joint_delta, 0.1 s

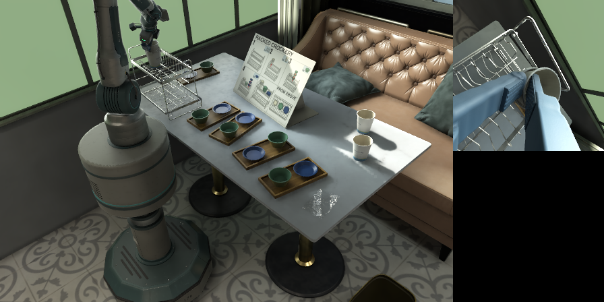R joints -39 9 124 52 29 50, 369 396 1013, 10 57 -82, 78 47 42, 6. Torso joints 120. Base. Camera -389 -1217 1717, 46 64 -62, 78 -63 -7

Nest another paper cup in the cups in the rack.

R498508508520486474511 B500500500
